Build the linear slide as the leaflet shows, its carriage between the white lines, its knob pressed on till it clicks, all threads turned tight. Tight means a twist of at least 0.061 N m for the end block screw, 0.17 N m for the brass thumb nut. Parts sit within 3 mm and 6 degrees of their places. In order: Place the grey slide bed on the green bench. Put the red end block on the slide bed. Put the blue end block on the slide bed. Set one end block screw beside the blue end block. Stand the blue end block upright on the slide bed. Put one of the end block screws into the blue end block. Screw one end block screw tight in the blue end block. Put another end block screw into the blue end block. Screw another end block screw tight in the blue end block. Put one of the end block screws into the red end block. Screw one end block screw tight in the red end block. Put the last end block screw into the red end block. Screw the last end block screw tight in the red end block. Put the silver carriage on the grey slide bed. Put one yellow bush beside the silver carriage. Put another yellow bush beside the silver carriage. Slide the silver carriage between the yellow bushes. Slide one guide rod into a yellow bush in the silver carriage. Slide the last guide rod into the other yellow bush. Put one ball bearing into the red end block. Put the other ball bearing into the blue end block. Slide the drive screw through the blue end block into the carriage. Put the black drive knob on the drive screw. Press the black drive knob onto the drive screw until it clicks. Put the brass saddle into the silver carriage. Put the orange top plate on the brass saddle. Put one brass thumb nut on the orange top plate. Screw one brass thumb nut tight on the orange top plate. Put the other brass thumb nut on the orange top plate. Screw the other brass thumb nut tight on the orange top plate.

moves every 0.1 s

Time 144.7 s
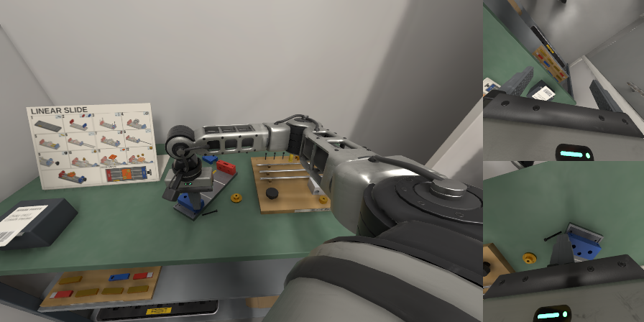C536 R468598328500600500400500503000e539547342 L389539253500600500427500431110e399491182 E457536

R500500500500558500500
R499500500500558500500
R500500500500557500500
R500500500500557500500e500500500
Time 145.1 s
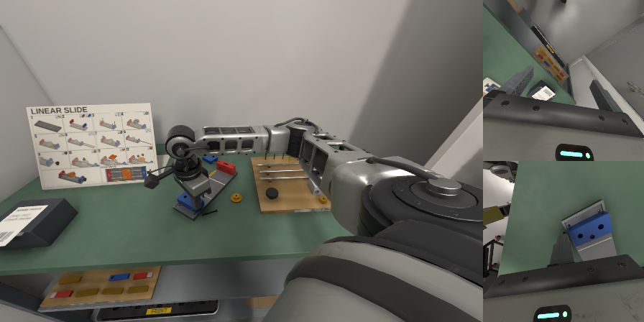C536 R468598328500600500438500578000e539549342 L389539253500600500427500431110e399491182 E457536

R500500500500557500500
R500500500500558500500
R500500500500558500500
R500500500500557499500
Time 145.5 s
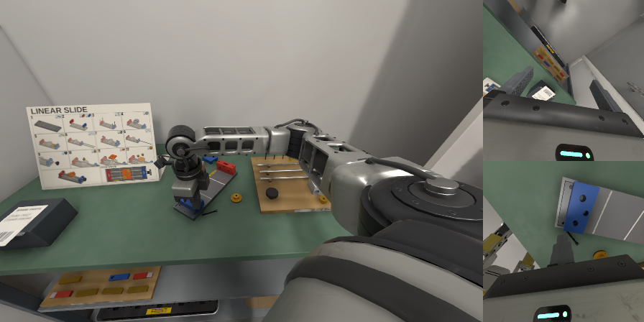C536 R468598328500600500520500598000e539550342 L389539253500600500427500431110e399491182 E457536

R500500500500557499500
R500500500500558500500
R500500500500558500500
R501500500500557500500
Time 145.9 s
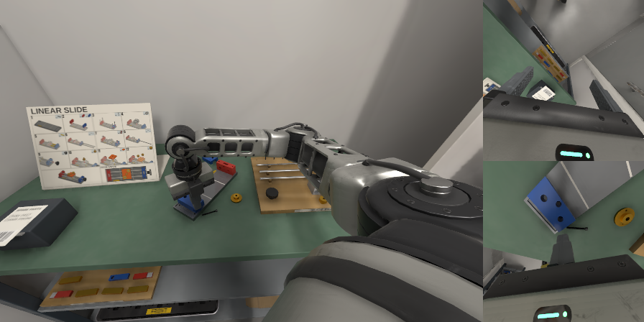C536 R468598328500600500588500548000e538552341 L389539253500600500427500431110e399491182 E457536

R500500500500557500500
R500500500500557499500
R500500500500557499500
R500500500500558500500e499503499
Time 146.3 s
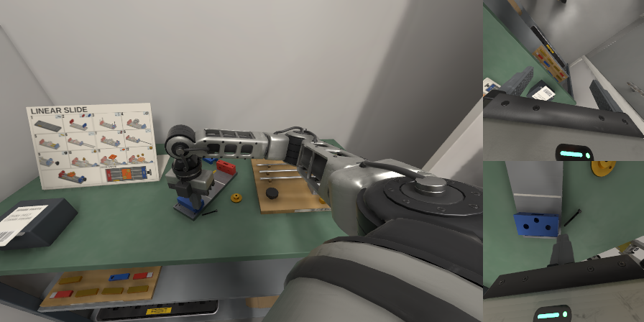C536 R468598328500600500597500475000e538554340 L389539253500600500427500431110e399491182 E457536

R500500500500558500500
R500500500500553500500
R500500500500533500500
R500500500500512500500
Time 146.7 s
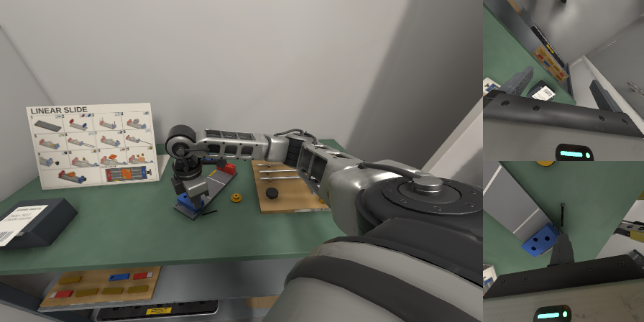C536 R468598328500600500555500417000e538556340 L389538253500600500427500431110e399491182 E457536

hold
hold
R500490500
R499481501498498501540
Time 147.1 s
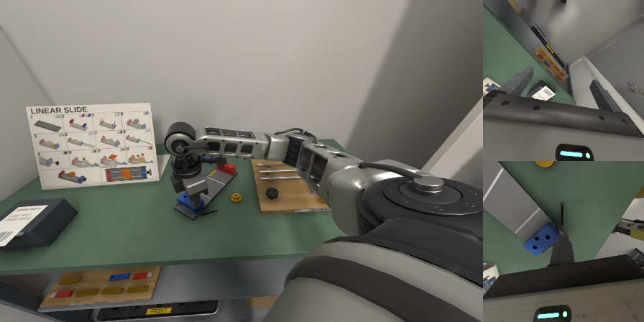C536 R468595328499600500555500417000e538555340 L389538253500600500427500431110e399491182 E457536

R496484506490493506540
R494492513482488512540
R493498517479485516540
R492500518478485519540
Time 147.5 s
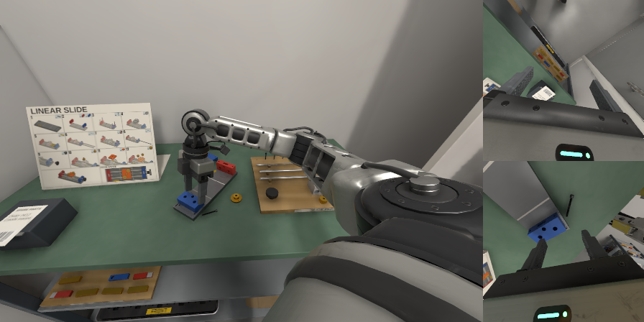C536 R465592334484595472571491430080e543555340 L389538253500600500427500431110e399491182 E457536

R492502519479486520532
R492503519481486521500
R493505516483488521500
R494505512485490519500
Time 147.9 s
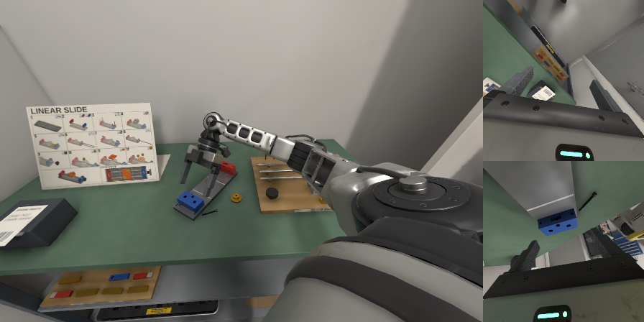C536 R462593342466574442585497447100e544560338 L389538253500600500427500431110e399491182 E457536

R497503507492494512500
R499501502498498504500
hold
hold
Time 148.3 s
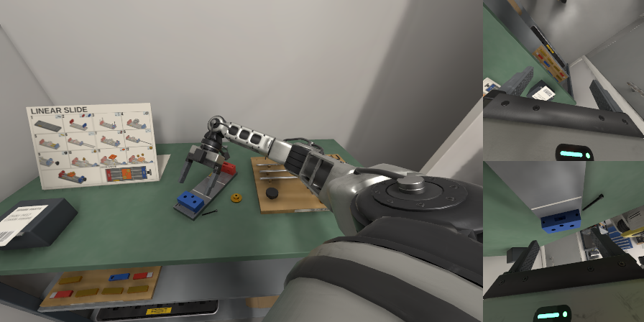C536 R462594343463569437587501450100e542562338 L389538253500600500427500431110e399491182 E457536

R497510496500501499500
R495519492
R495521491
R496518493501501500500
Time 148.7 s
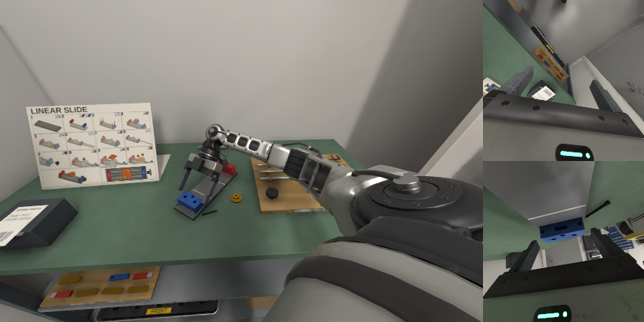C536 R460601340463569438586500449100e542565337 L389538253500600500427500431110e399491182 E457536

R497515495
R498510496500500500500
R499505498
hold
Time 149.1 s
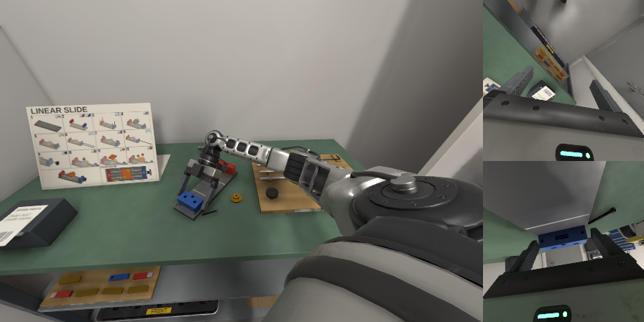C536 R459605338463569438586500449100e542567336 L389538253500600500427500431110e399491182 E457536

R500500500
R500500500500500500460
R500500500500500500460
R500500500500500500460
R500500500500500500490
R500500500500500500490
R500500500500500500490
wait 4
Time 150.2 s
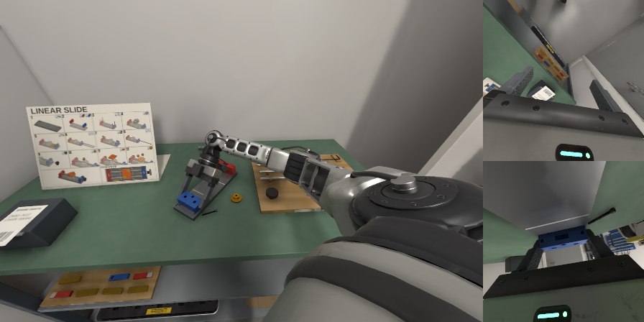C536 R459605338463569438586500449080e542567336 L389538253500600500427500431110e399491182 E457536

R500495500506500497500
R500490501512500493500
R500489501519500489500
R500490500525500485500
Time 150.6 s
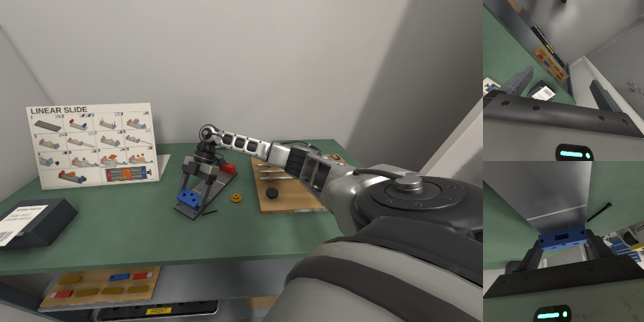C536 R459602338471582451586500449080e542562338 L389538253500600500427500431110e399491182 E457536

R500490499528500484500
R500490499528500483500
R499491499528500483500
R499491499528500483500
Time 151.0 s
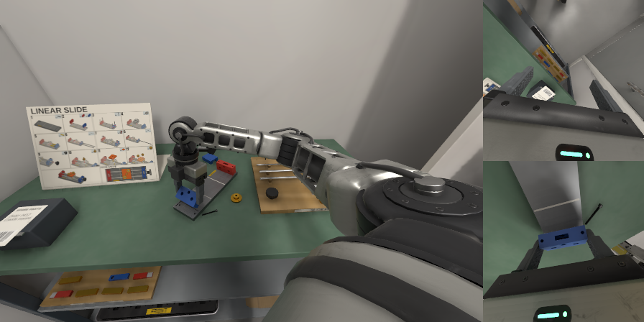C536 R459598338494599491586501449080e533555340 L389538253500600500427500431110e399491182 E457536

R498491498528500483500e465476501
R498493497528499483500e461469499
R499499498528499483500e460468495
R501505500528500483500e457473489
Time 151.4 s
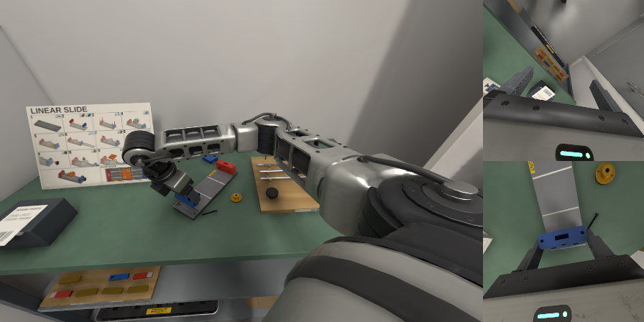C536 R458596337519592534586500450080e517543339 L389538253500600500427500431110e399491182 E457536

R502507503527500484500e455474484
R502507503523500486500e460479482
R502503503514500491500e475488487
hold
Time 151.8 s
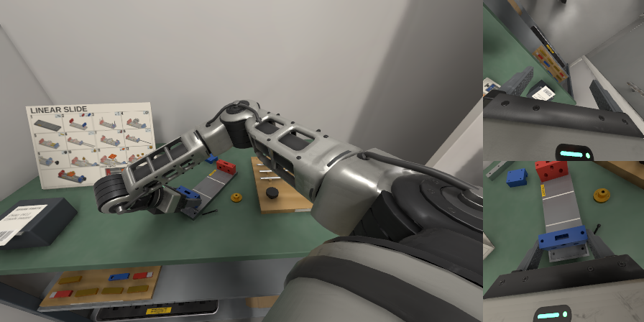C536 R459598339536571561586500450080e502534333 L389538253500600500427500431110e399491182 E457536

hold
hold
R498501496497500501500
R497502494495500502500e499497500
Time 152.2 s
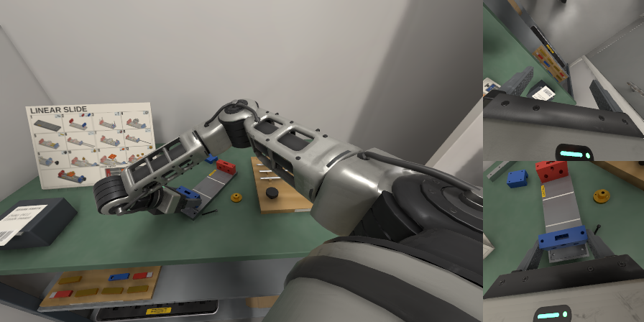C536 R459598338535572560586500450080e501534333 L389538253500600500427500431110e399491182 E457536

R497502493494500502500e500494501
R497501493494500502500e500493499
R497502494495501501500
R497503495496500501500
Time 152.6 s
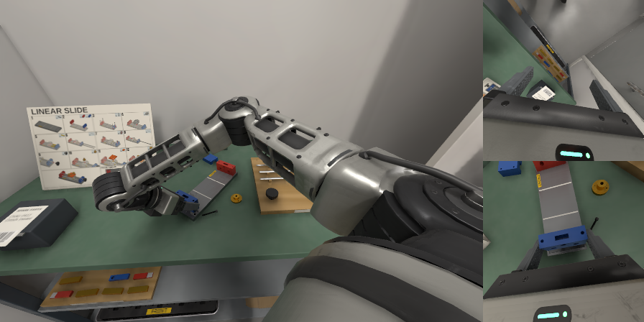C536 R458600335534577554586498449080e501533332 L389539253500600500427500431110e399491182 E457536

R498504496
R500504498
R500503500
R500503500
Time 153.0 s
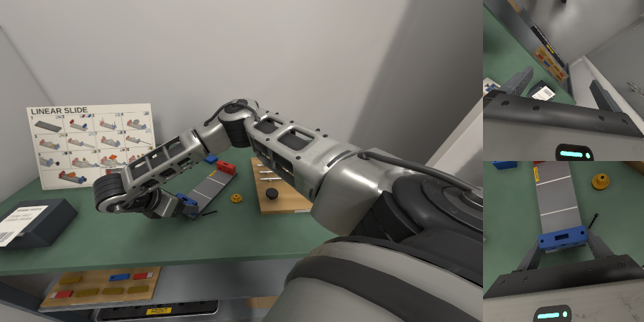C536 R457602334533579552586497450080e501534332 L389539253500600500427500431110e399491182 E457536

R500503500
R500502500
R499501501
R499501502
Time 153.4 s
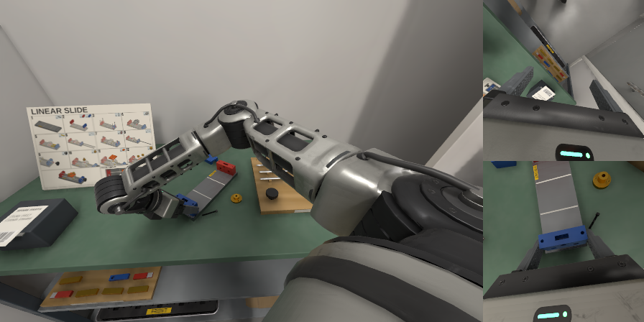C536 R457603335533579552586497450080e501534332 L389539253500600500427500431110e399491182 E457536

R499500501502500499500
R500500500504500499500
R500500500506500499500
R499501499507500499500
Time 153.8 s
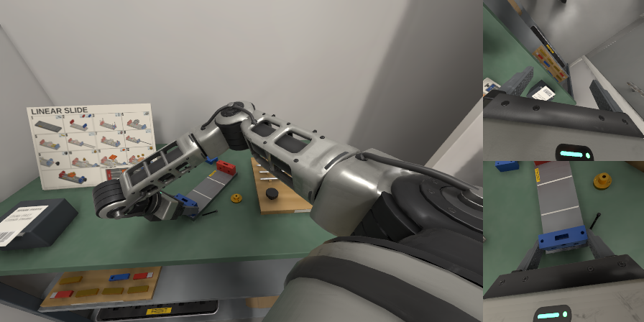C536 R457603335534575556586499450080e499535331 L389539253500600500427500431110e399491182 E457536

R500502499505500499500
R500503499
hold
hold
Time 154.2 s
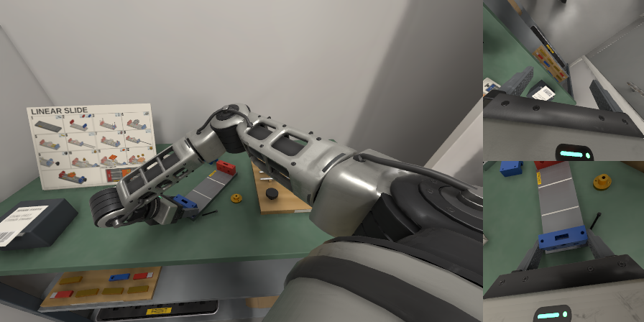C536 R457604335535572560586500450080e498536330 L389539253500600500427500431110e399491182 E457536

R500500500500500500500
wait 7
R500500500500500500510
R500500500500500500508
hold
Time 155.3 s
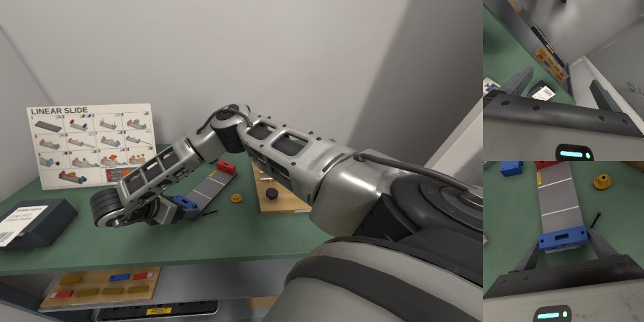C536 R457604335535572560586500450088e498536330 L389539253500600500427500431110e399491182 E457536

hold
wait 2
R499491498e498490499
R499482497499500500500e498480499 Le500498500
R500479497498501504500e505480503
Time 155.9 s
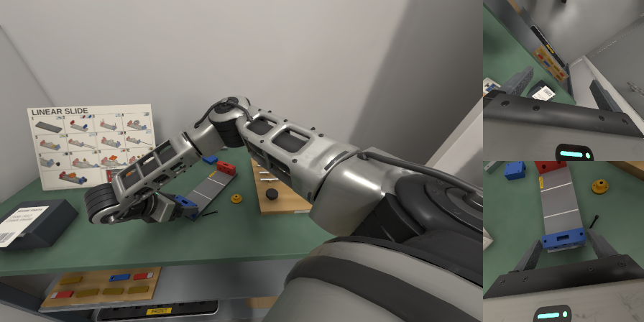C536 R457599334534573559586501450088e497532330 L389540253500600500427500431110e399491182 E457536

R503482497496503509500e517485510
R510490499492506517500e534490519
R516499501489508525460
R520503502486509527460
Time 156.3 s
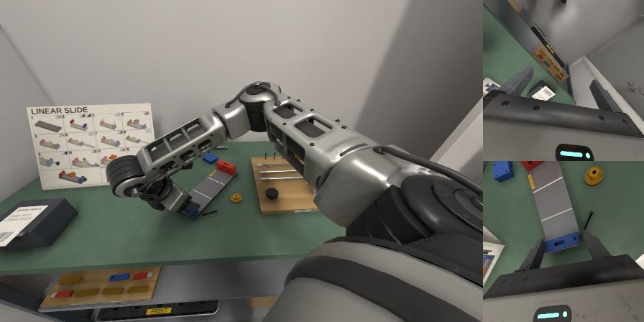C536 R462596333515587546578518441058e511527337 L389539253500600500427500431110e399491182 E457536

R520505501484510526460
R519507501483511525480
R519507501481512524500
R520506501480512523500
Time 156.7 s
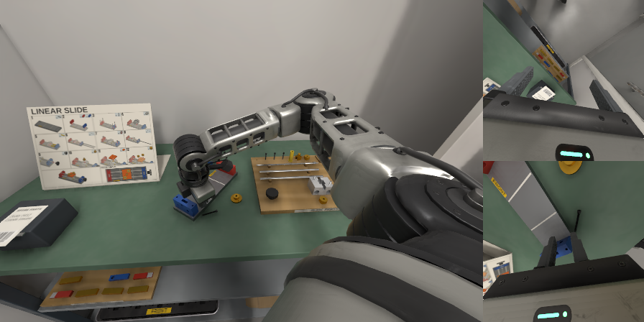C536 R470598334485597521558525423028e542532343 L389539253500600500427500431110e399491182 E457536

R520506500479511522500e569511490
R519506500477511520500e563507485
R519506500476511519500
R516507500477510517500
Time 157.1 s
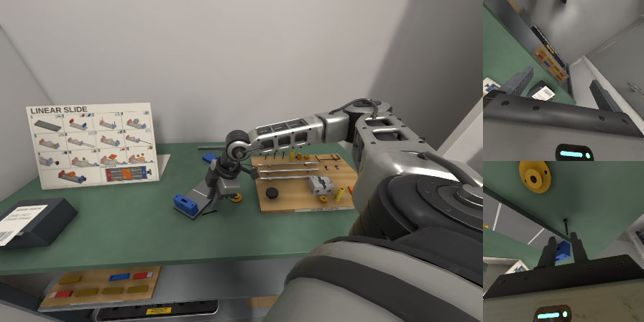C536 R479600334458590493538510408028e570535337 L389538253500600500427500431110e399491182 E457536

R513507500480508514500
R507505500488504508500
hold
hold
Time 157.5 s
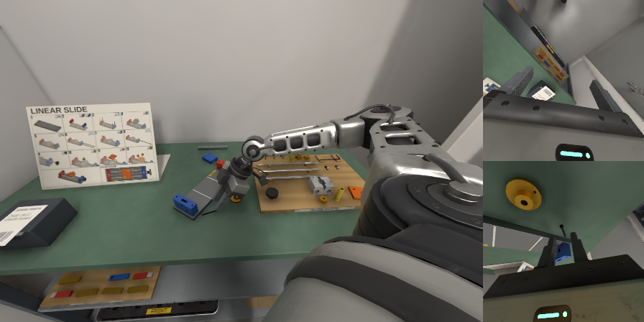C536 R481602334448584482532500405028e578537333 L389538253500600500427500431110e399491182 E457536

R500500500
R500501500
R498508499
R495514498
R495514498
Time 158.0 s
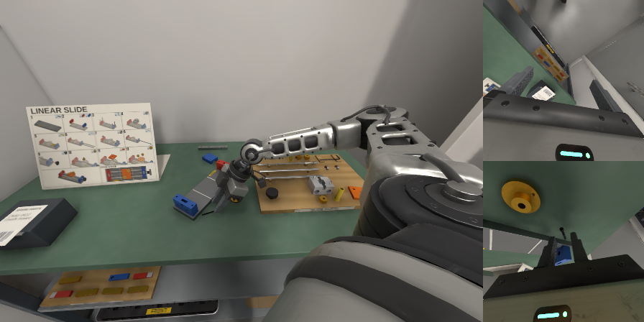C536 R480605333449584482532500405028e576538334 L389538253500600500427500431110e399491182 E457536

R497511499
R498508499
R499505500
hold
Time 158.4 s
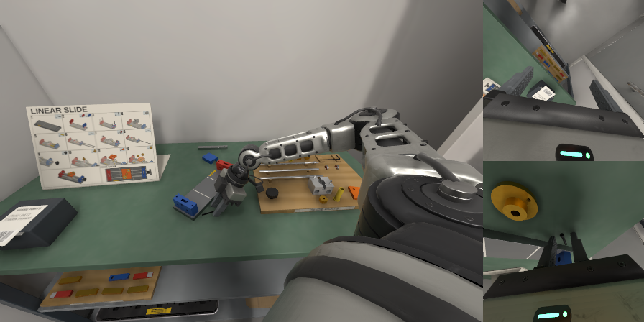C536 R479609333449584482533500405028e575539335 L389538253500600500427500431110e399491182 E457536

R500501500
R500500500500500500472
hold
R500500500
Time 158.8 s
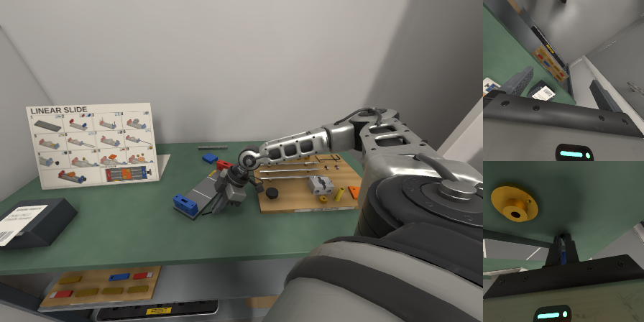C536 R479609333449584482533500405007e575539335 L389538253500600500427500431110e399491182 E457536

hold
hold
hold
R500494500
R500488499501499500500
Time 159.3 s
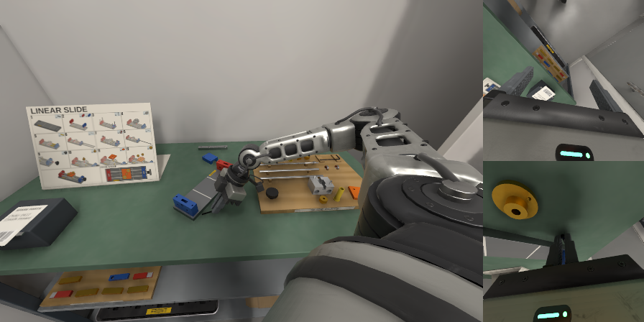C536 R479607333449584482533500405007e575539335 L389538253500600500427500431110e399491182 E457536

R498483496506497500500
R496482492512494500500
R493483485519489500500
R489485479525485499500
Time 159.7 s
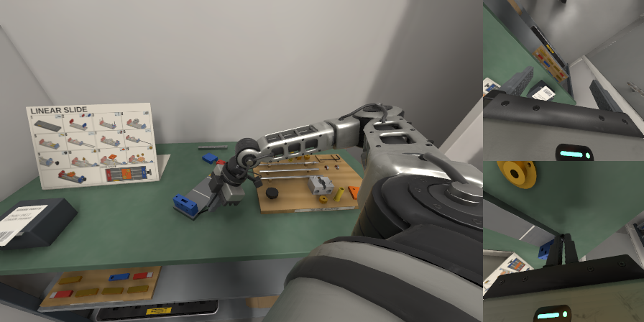C536 R477600328450587495544520413007e575537335 L389538253500600500427500431110e399491182 E457536

R486487477529484497500
R484486478529484496500e464497515
R482484481529484495500e452493516
R480483484528484493500
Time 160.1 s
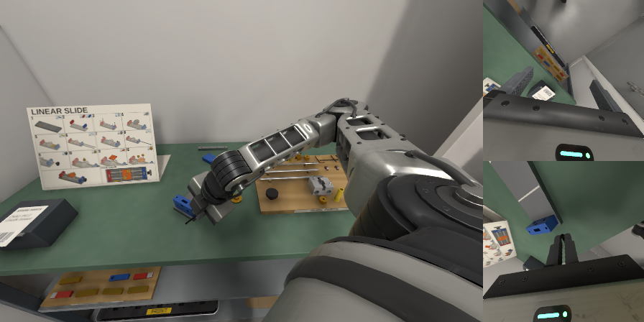C536 R469594319454586522565549442007e560536341 L389539253500600500427500431110e399491182 E457536

R477483490528484490500
R475482497527484488500
R475483507527485487500e442480498
R476484517526486485500e452477494
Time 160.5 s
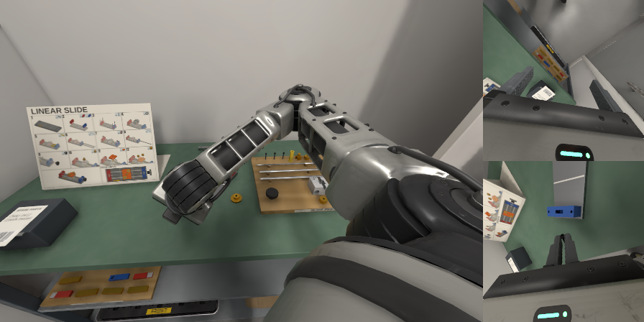C536 R459586319461580547584551482007e533529343 L389539253500600500427500431110e399491182 E457536

R479487525526487483500e464479494
R482490529525487482500e469482491
R485494532524488480500
R487497533523489479500
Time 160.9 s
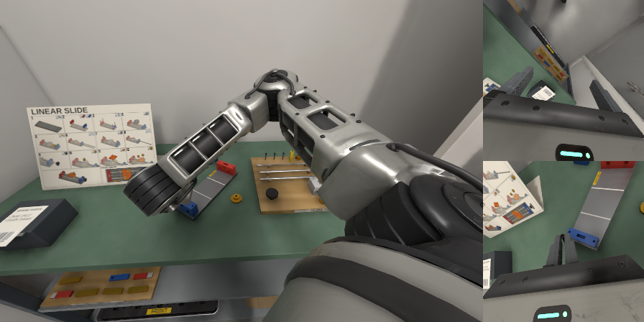C536 R451583332472568568596525514007e519522339 L389539253500600500427500431110e399491182 E457536

R491503529521490480500
R494508523517492482500
R497507513510496489500
hold
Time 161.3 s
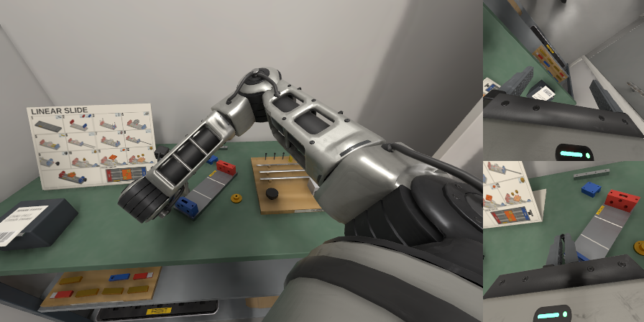C536 R449585341479557579597500526007e511521336 L389539253500600500427500431110e399491182 E457536

hold
R500500499500500500500
hold
hold
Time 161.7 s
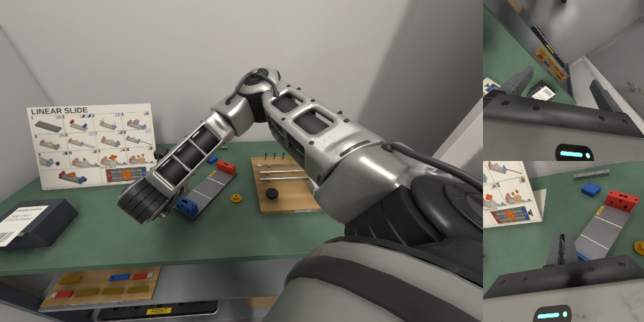C536 R449585340479557579597500526007e511521336 L389539253500600500427500431110e399491182 E457536

R496501498
R491502495e491499496
R489502494e488499494
R489501494
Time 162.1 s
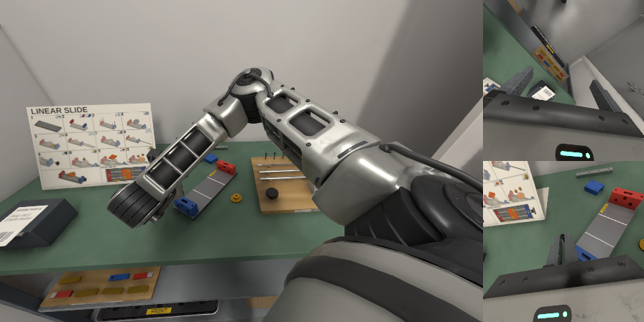C536 R446585339479557579597500526007e507520335 L389539253500600500427500431110e399491182 E457536

R489501494
R490502494
R493501497
hold
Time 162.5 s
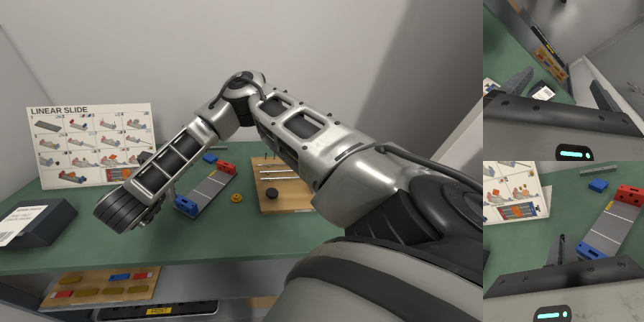C536 R441586337479557579597500526007e503521333 L389539253500600500427500431110e399491182 E457536

hold
hold
R505500500
R510500501
R511501502
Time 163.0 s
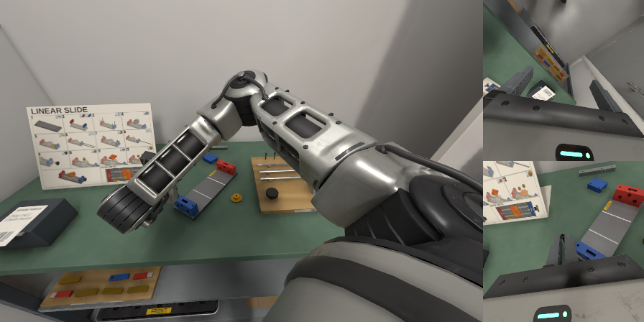C536 R443586337479557579597500526007e505521333 L389539253500600500427500431110e399491182 E457536

R510501502
R509501502
R508501502
R507501501
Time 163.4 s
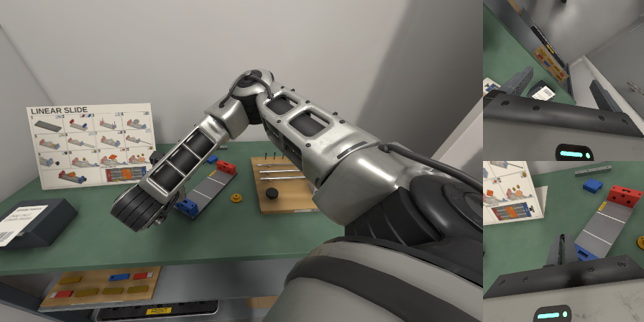C536 R447586338479557579597500526007e508521335 L389539253500600500427500431110e399491182 E457536

R505502501
R503503501
R502503500
R502502500
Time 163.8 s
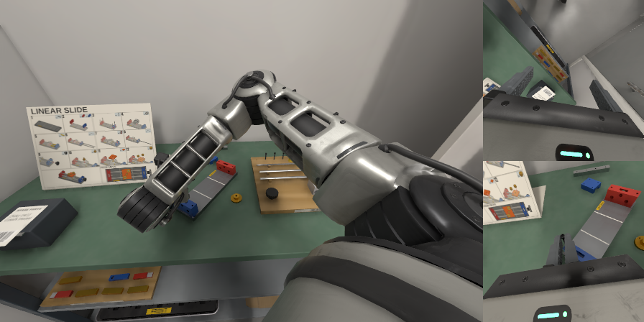C536 R449587338479557579597500526007e509522336 L389539253500600500427500431110e399491182 E457536

R501501500
hold
hold
R500501500
R500502500
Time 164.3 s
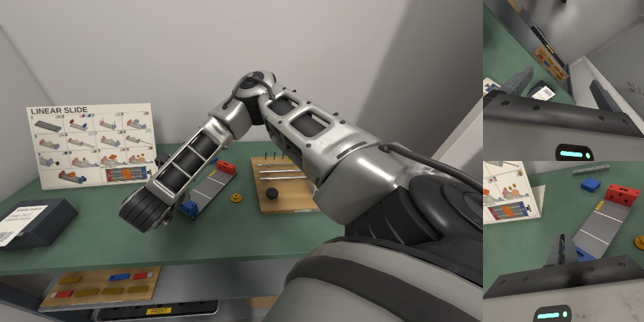C536 R449588338479557579597500526007e509522336 L389539253500600500427500431110e399491182 E457536

R500502500
R500502500
R500503500
R500503500
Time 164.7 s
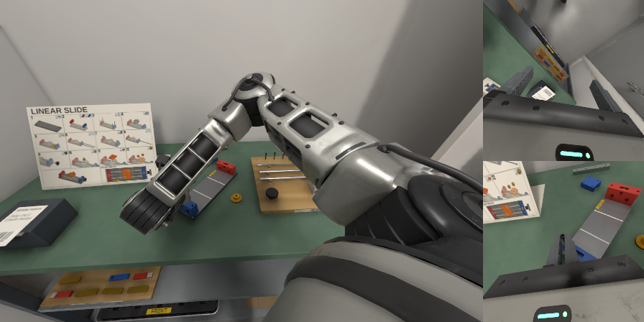C536 R449589338479557579597500526007e509523336 L389539253500600500427500431110e399491182 E457536

R500502500
R500502500
hold
hold
R500500500
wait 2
R500501500
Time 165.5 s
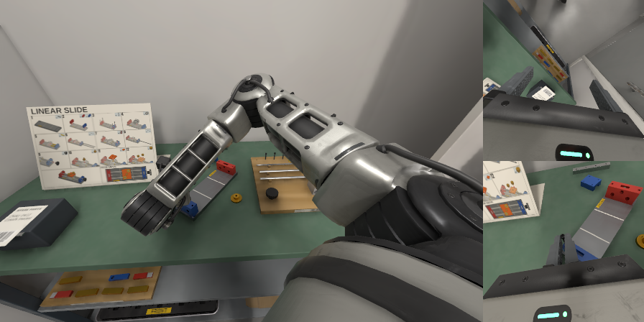C536 R449590338479557579597500526007e508523336 L389539253500600500427500431110e399491182 E457536

R500503500
R500505500
R500506500
R500506500
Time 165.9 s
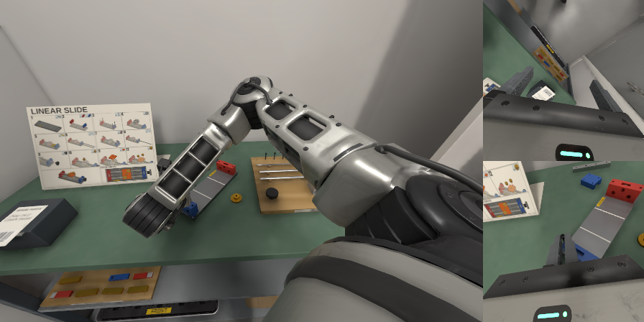C536 R449591338479557579597500526007e508524336 L389539253500600500427500431110e399491182 E457536

R500505500
R500505500
R500505500
R500505500
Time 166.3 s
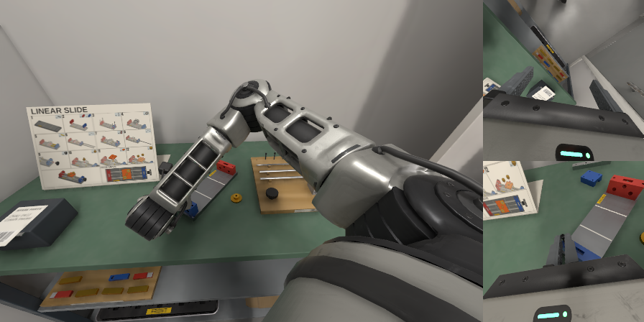C536 R449594338479557579597500526007e508526335 L389539253500600500427500431110e399491182 E457536

R500505500
R500504500
hold
R500501500
